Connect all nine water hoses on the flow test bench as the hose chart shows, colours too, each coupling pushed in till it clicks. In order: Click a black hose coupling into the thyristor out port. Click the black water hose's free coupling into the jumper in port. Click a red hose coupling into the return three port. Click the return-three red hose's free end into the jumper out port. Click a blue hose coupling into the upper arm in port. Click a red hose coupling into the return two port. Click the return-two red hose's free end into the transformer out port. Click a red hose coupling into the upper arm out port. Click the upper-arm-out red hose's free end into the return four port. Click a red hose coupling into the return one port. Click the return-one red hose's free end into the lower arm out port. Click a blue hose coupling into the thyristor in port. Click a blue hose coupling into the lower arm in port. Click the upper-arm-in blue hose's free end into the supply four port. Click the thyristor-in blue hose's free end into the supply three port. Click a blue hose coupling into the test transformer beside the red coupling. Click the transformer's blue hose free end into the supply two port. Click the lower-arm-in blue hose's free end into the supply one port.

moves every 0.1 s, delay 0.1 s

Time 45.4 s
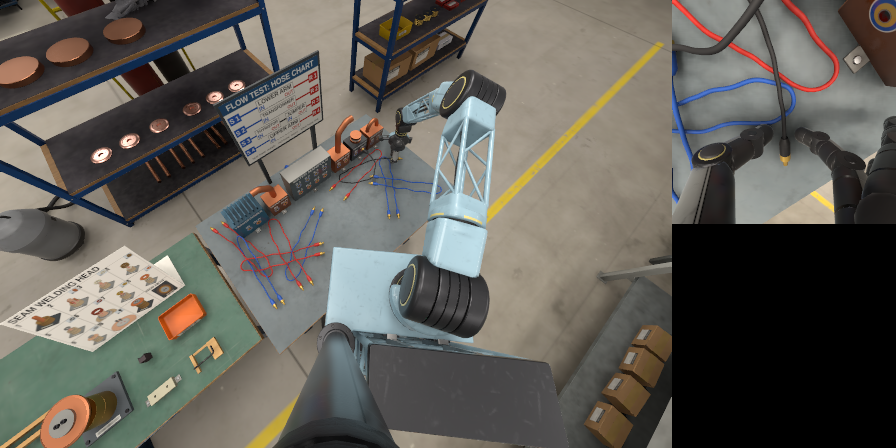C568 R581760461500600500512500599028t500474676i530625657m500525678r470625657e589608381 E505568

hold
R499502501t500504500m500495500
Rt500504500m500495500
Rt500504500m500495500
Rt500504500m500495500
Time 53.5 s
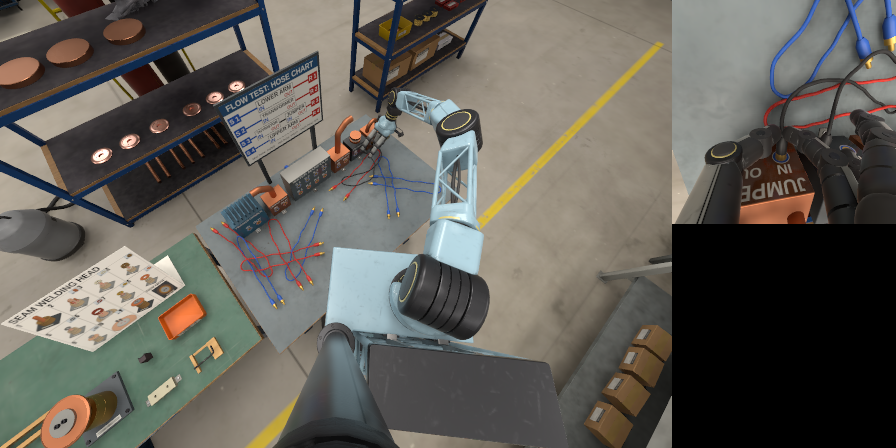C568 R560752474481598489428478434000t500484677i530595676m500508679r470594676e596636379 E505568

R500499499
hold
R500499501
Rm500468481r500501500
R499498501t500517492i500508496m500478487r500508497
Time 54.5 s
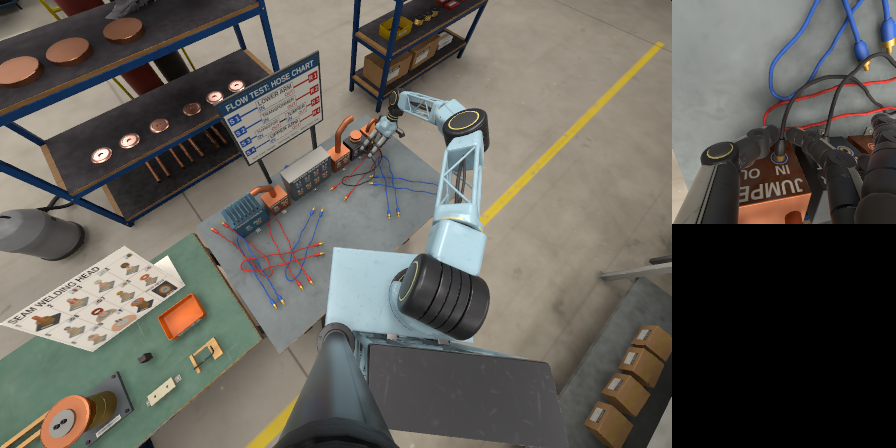C568 R561751472480597490428478434012t500480676i530617663m500516677r470617663e599634378 E505568

R509476473501490499500m500501500
R503472462502481497500
R487475454503475496500e523454487
R470483450504472496500e512459491
R458491449504471496500e501466496
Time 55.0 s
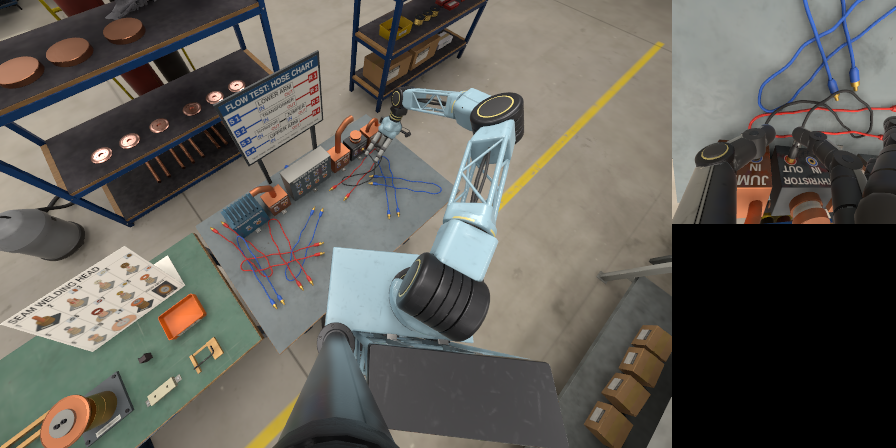C568 R562740458486599490444484419022t500476676i530624657m500521678r470624658e611616373 E505568

R453497450504470496500e492471500
R449499451505469497500e487477503
R449500452505469498500e484479504
R450500452506470498500e481480505
R450500452506470499500e478482506
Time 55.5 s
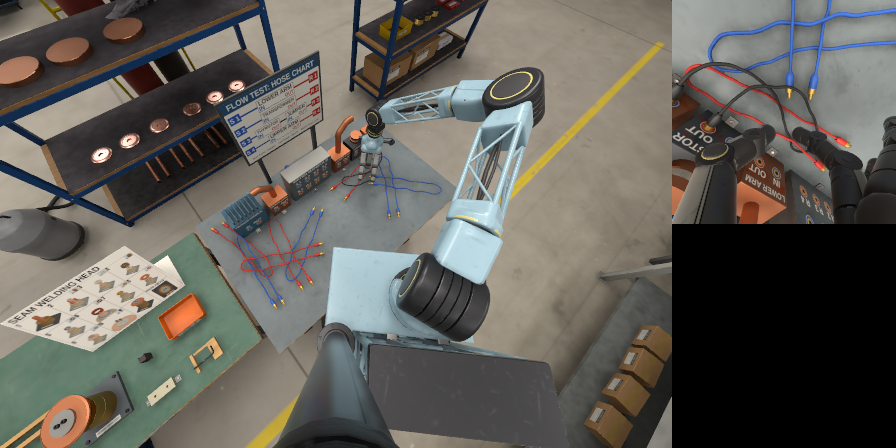C568 R536738431498600496498496400021t500476676i530624657m500521678r470624657e606598373 E505568

R449501453506470500500e478485506
R448503455505470501500e475490508
R449507464505472501500e473497510
R451511475505475502500e470507512
R461515491503484502500e474515512
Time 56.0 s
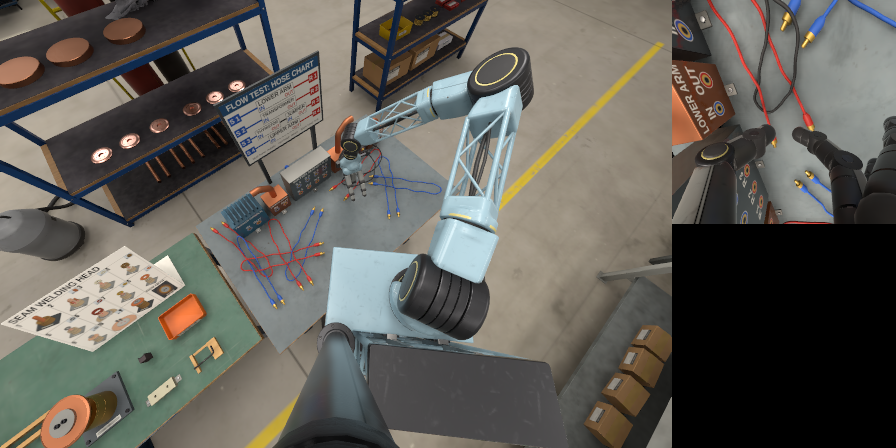C568 R512739411498600506545506411021t500476676i530624657m500521678r470624657e595594376 E505568

R475514505501493501500e480517510
R488510509
R496504505
hold
R501499500
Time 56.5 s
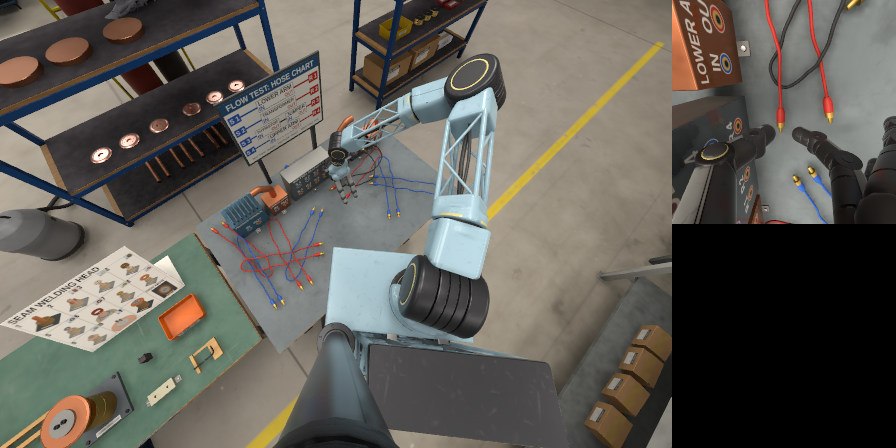C568 R500745410495600508557509419021t500476676i530624657m500521678r470624657e586599380 E505568

Rt500501500m500499500
R502506503500503500500t500504500m500496500
R505512507500507500500t500504499i500499501m500494498
R507518510500510500500t500500501i500501500m500499500
R507521512500511501500t500500501m500500501e501519503
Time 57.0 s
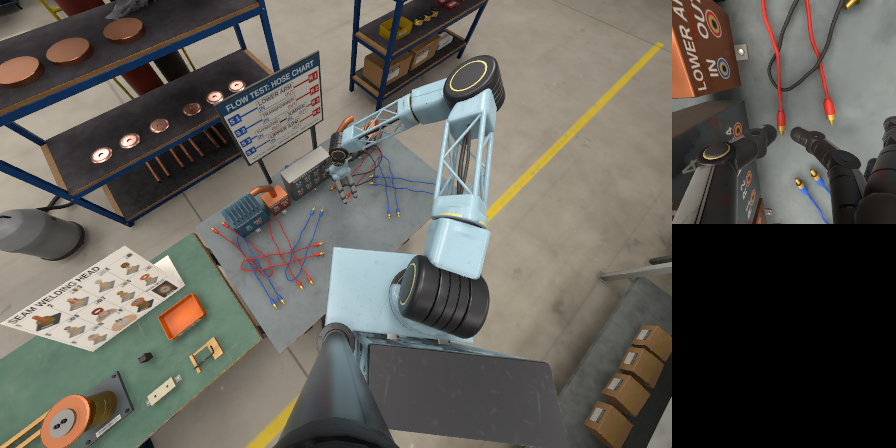C568 R501747412496600508554509416016t500479676i530624657m500518678r470624657e586601380 E505568

R506523510500509501500t500507498i500497503m500490497r500498501e501521503
R506524509500506500500t500501500i500499500m500500501r500500499e500521503
R503521505t500501500m500502501
R501517502t500498501i500502498
R500510500
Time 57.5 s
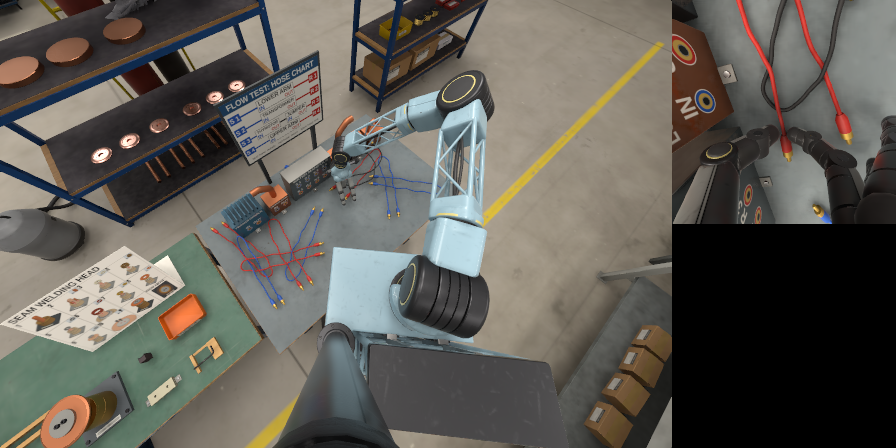C568 R504759416496600508542508410011t500481676i530623658m500516678r470623658e586610382 E505568

Rr500501500
Rr500500501
Rr500500501
hold
Rm500502501
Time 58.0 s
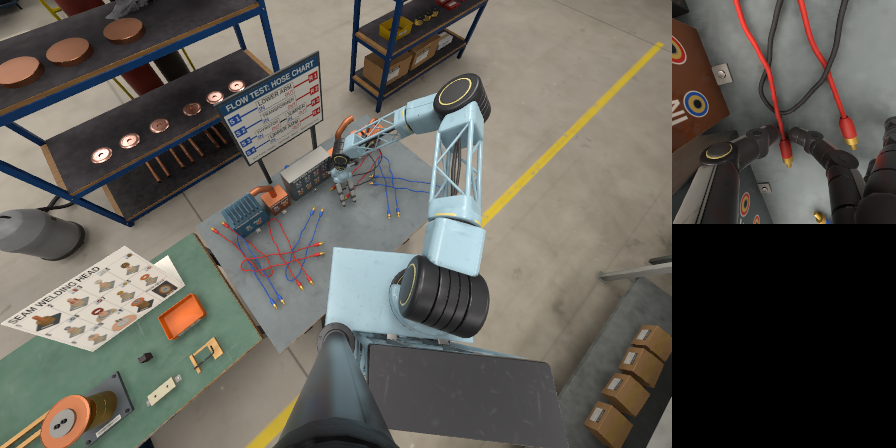C568 R504761417496600508542509410013t500480676i530625656m500516678r470625657e585612382 E505568

Rr500501499
Rt500502500m500500501
R500500500t500505500m500496501
R499500500t500505500
Rt500505500m500495500
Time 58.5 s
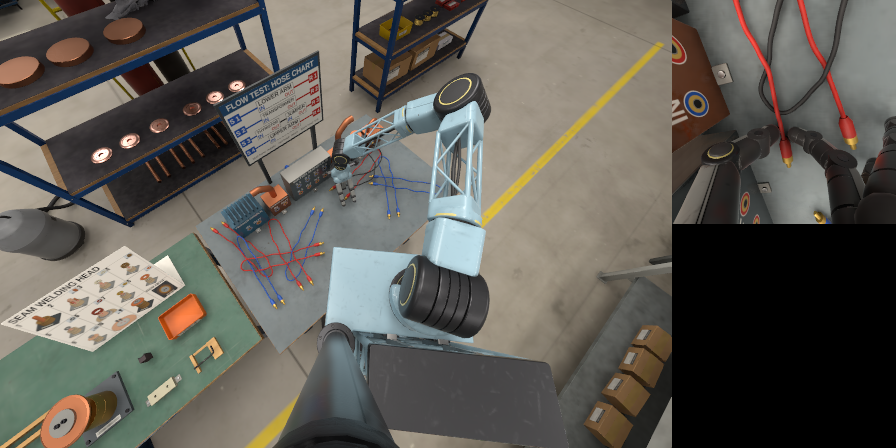C568 R504761416496600508542509410008t500483676i530625656m500515678r470623658e585612382 E505568

R500502500t500505500m500495500
Rt500505500m500495500
Rt500506500m500495500
R500502501t500506497i500499501m500493497r500501499
Rt500514494i500495505m500480491r500498502
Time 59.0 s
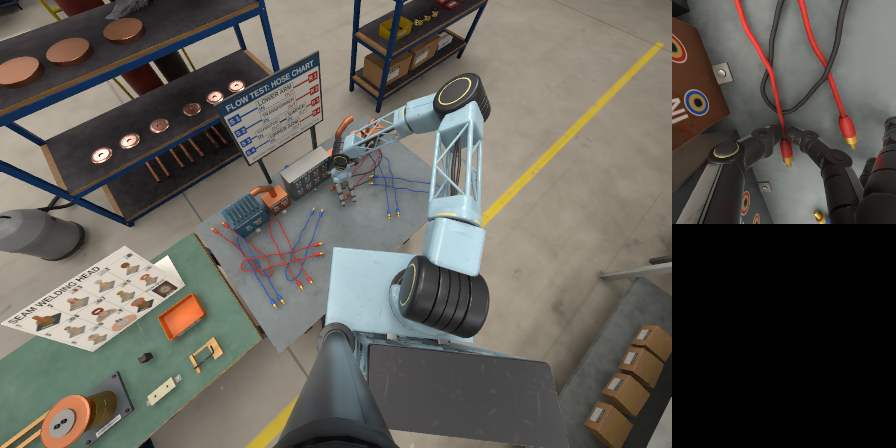C568 R504761416496600508542509410002t500486677i530625656m500512679r470623658e585612382 E505568

Rt500522489i500493506m500469483r500494505
Rt500523488i500493506m500466482r500491507
Ri500492506m500467482r500491507
R500500501i500492506r500494504
R501493501i500492506r500498502
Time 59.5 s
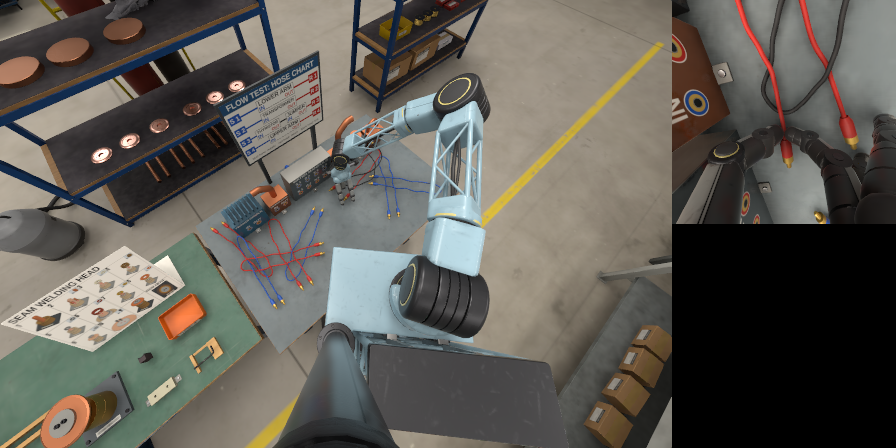C568 R504761416496600508542509410001t500487677i530615665m500511678r470610669e585612382 E505568

R502486502i500492505
R503480502i500492505r500501499e509487496
R503480501i500493504r500499501
R503481502i500493504r500496502
R503484502
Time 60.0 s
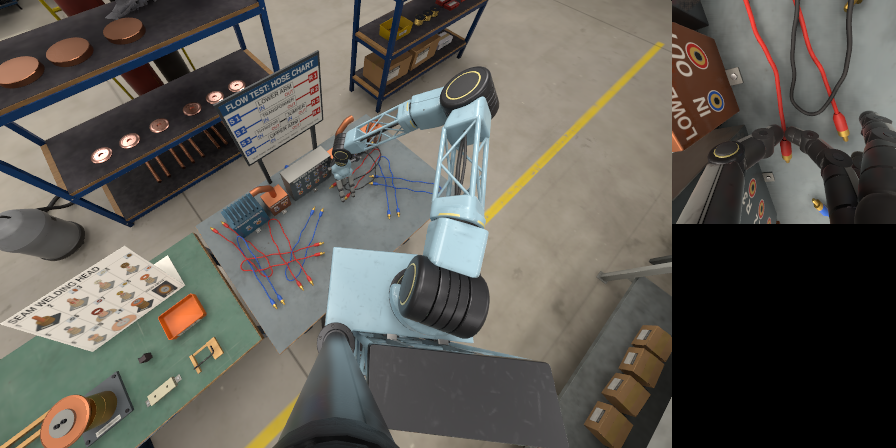C568 R505752417496600508542509410001t500487677i530603673m500511678r470607671e587605381 E505568

R501491501i500496502r500498501
Ri500497501r500496502
hold
R500500500i500497501r500496502
Ri500497501r500496502
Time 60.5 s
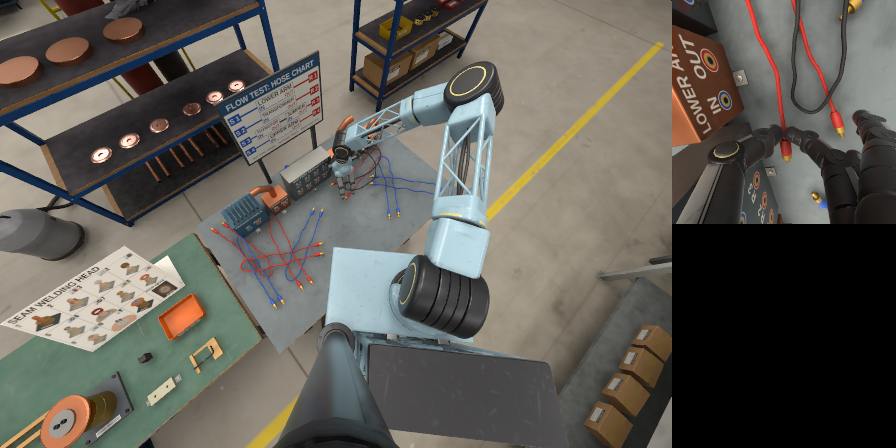C568 R505750418496600508542509410001t500487677i530597675m500511678r470601674e588604380 E505568

hold
Rr500497501
R500498498
R502491491500502500500r500498501
R502486485499506501500r500498501
